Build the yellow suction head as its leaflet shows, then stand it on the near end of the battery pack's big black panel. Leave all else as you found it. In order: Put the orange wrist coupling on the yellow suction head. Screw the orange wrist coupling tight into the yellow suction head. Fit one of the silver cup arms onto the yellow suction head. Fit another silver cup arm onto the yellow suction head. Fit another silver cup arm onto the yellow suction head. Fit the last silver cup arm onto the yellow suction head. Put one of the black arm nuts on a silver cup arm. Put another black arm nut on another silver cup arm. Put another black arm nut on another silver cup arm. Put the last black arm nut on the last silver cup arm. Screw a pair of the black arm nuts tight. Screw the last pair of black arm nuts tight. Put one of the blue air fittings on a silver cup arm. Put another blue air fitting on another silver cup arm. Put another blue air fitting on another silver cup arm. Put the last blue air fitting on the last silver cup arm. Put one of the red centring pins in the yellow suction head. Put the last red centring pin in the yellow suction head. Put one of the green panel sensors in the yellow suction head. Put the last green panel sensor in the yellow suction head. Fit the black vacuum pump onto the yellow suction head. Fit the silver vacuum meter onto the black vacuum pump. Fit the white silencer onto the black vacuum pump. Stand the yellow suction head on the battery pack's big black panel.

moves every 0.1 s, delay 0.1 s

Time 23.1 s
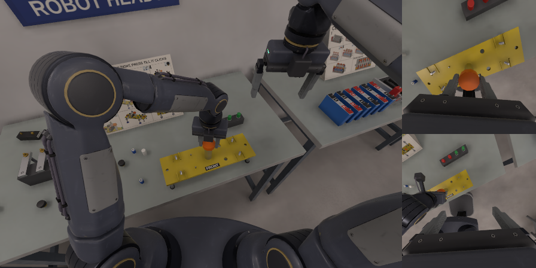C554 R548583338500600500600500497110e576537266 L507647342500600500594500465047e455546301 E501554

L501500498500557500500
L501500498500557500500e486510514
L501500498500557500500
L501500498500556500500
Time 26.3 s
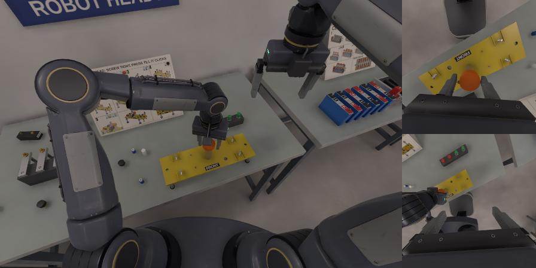C554 R548583338500600500600500497110e576537266 L507648342500600500400500504056e440559316 E501554

L499500499500443500500
L500499499500443500500
L500499499500443500500
L500499499500444501500
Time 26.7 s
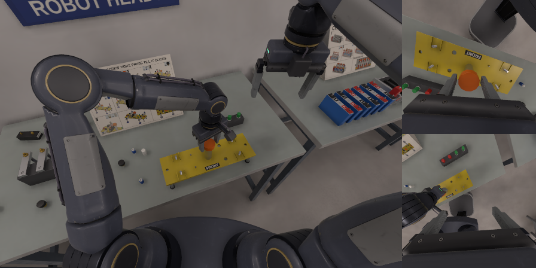C554 R548583338500600500600500497110e576537266 L507648342500600500429500429056e444554312 E501554

L500499499500443501500
L499499499500444500500
L499499499501445500500
L499500499500443500500
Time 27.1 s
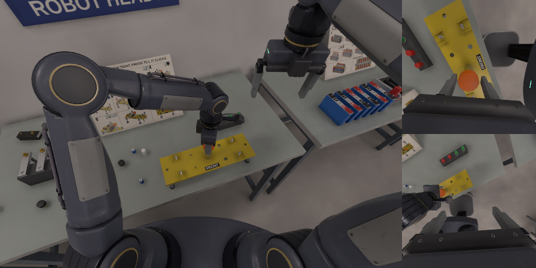C554 R548583338500600500600500497110e576537266 L507648342500600500504500400056e449550307 E501554

L500499499500443500500
L499499499500444500500
L500499499500444500500e510494492
L500500499500444500500
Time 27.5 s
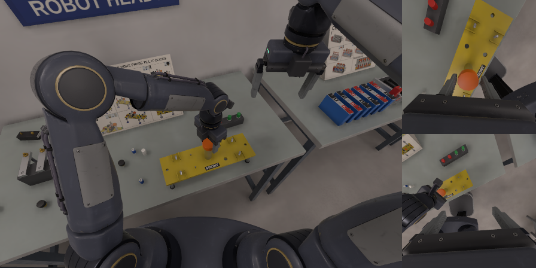C554 R548583338500600500600500497110e576537266 L507648342500600500570500429056e453547304 E501554

L499500499500444500500
L499499499500443500500
L499499499500444500500
L500499499500443500500
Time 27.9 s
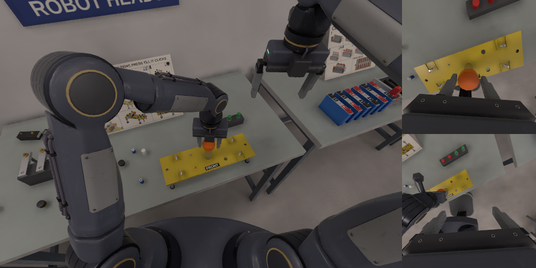C554 R548583338500600500600500497110e576537266 L507648342500600500599500514056e459544298 E501554

L500500499500444500500
L499500499500445500500
L499499499500443500500
L499499499500443500500
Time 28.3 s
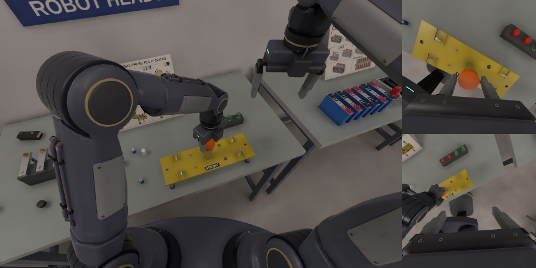C554 R548583338500600500600500497110e576537266 L507648342500600500565500576056e464543295 E501554

L500499499500444500500
L499499499500444501500
L499499499500444501500
L499500499501443500500
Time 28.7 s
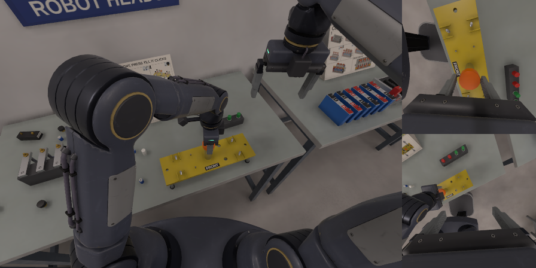C554 R548583338500600500600500497110e576537266 L507648342500600500477500597056e474543288 E501554

L499500499501449500500
L499500499500467500500e518503490
L500499499500487500500
hold
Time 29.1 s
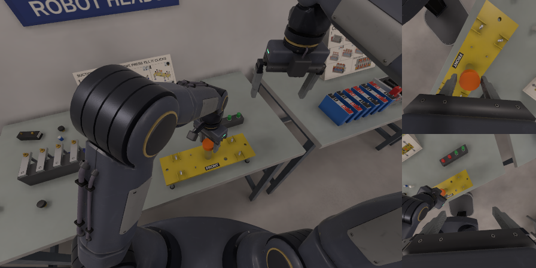C554 R548583338500600500600500497110e576537266 L507648342500600500426500567056e480543284 E501554

L499499499500500500460
L499499499500500500460
L499500499500500500460
hold
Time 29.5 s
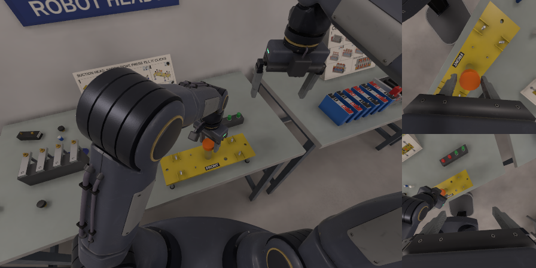C554 R548583338500600500600500497110e576537266 L507648342500600500425500566047e480543284 E501554

L501500498500501500460
L501500498500501500490
L501500498500501500490
L500500498500500500490
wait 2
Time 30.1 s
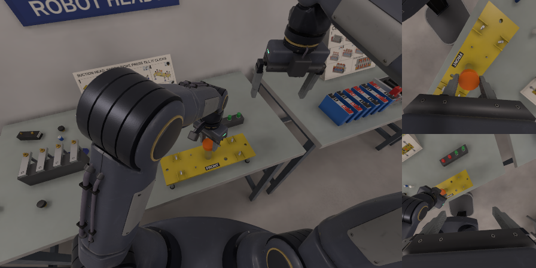C554 R548583338500600500600500497110e576537266 L507648342500600500426500567046e480543284 E501554

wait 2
L501500497500523500500
L501500497500546500500
L501500498500556500500
L500500498500557500500
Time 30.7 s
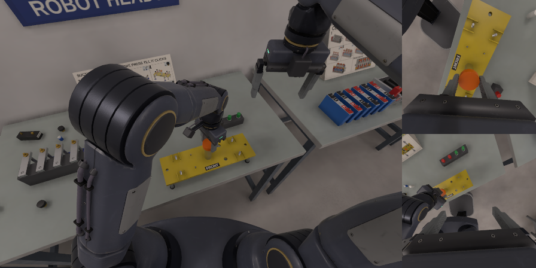C554 R548583338500600500600500497110e576537266 L507648342499600500450499587046e477543286 E501554

L501500498500558500500
L501500498500557500500
L501500498500557500500
L501500498500558500500
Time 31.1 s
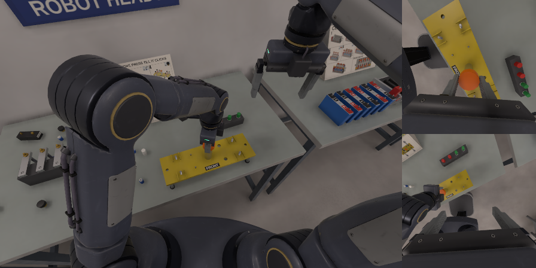C554 R548583338500600500600500497110e576537266 L507648342499600501539500592046e468543292 E501554

L501500498499558500500
L501500498499556500500
L501500498499556500500
L501500498499558500500
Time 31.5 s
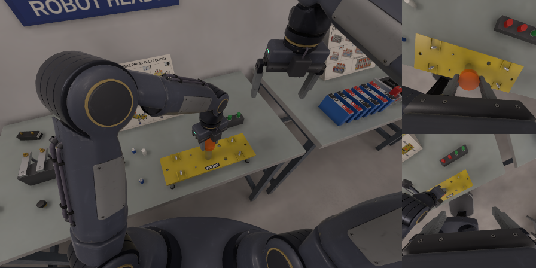C554 R548583338500600500600500497110e576537266 L507648342500600501594500534046e461544297 E501554

L501500498499558500500
L501500498499558500500
L501500498500558500500
L501500498500557500500
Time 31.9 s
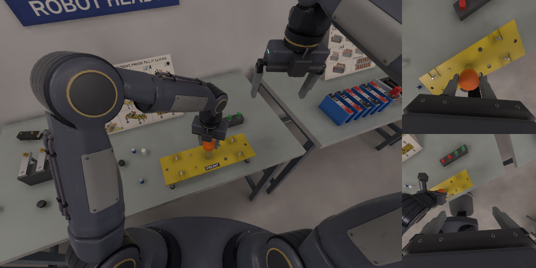C554 R548583338500600500600500497110e576537266 L507648342500600500588500453046e455546301 E501554

L501500498500558500500
L501500498500557500500
L501500498500558500500
L501500498500558500500
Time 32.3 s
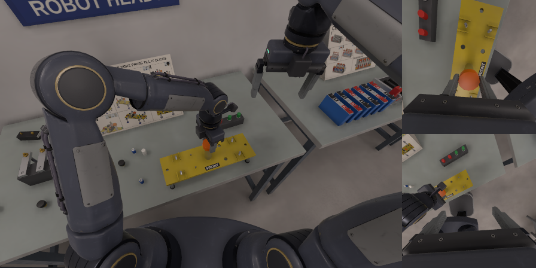C554 R548583338500600500600500497110e576537266 L507648342500600500535500406046e451548305 E501554

L501500498500558500500
L501500498500557500500
L501500498500558500500e487513514
L501500498500557500500
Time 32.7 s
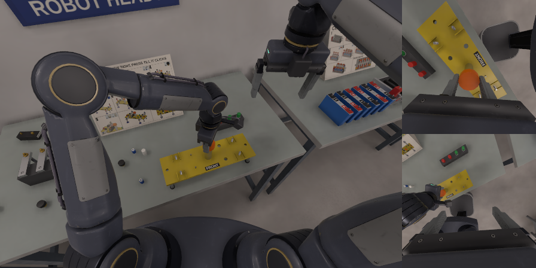C554 R548583338500600500600500497110e576537266 L507648342500600500446500416046e445553311 E501554

L501500498500558500500
L501500497500558500500
L501500497499558500500
L501500498499557500500
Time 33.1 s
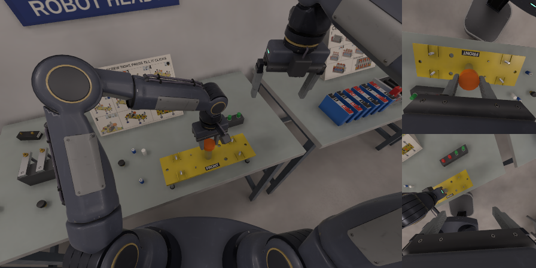C554 R548583338500600500600500497110e576537266 L507648342500600500403500474046e442557314 E501554

L501500498500557500500
L501500498500557500500
L501500498500557500500
L501500498500554500500
